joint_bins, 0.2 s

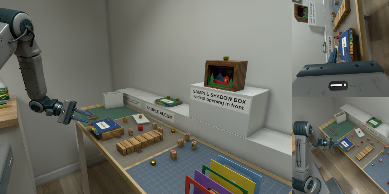R joints -39 39 17 127 -96 77 59, 476 218 95, 82 -44 -36, -42 -4 -91, 22. Torso joints 473. Base. Camera 317 -604 408, 49 83 -26, 86 -52 -2

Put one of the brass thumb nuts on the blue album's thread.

144 107 139 119 161 101 67 51 128 128 128 128
